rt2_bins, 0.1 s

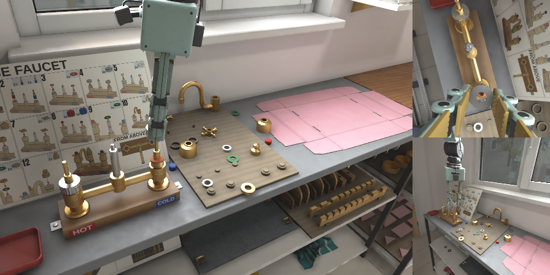R 613 436 976, 5 12 -99, 92 -39 0, 37. Camera 109 617 1303, 71 -42 -56, -48 -87 5

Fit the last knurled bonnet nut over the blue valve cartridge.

0 128 128 122 128 128 128 215
